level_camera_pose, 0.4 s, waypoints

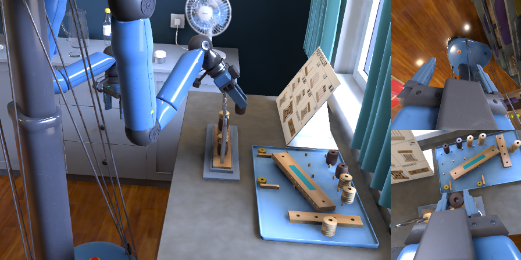R 178 596 1337, 64 76 -5, -7 0 -100, 36. L -273 767 1575, 0 100 0, 68 0 -73, 94. Base. Camera 832, 2 47 88, 100 -4 0
R544649584564576495493500400036 L432692644500600500568500427094 B500500500

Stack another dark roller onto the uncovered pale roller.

R535647595564577496493500400000
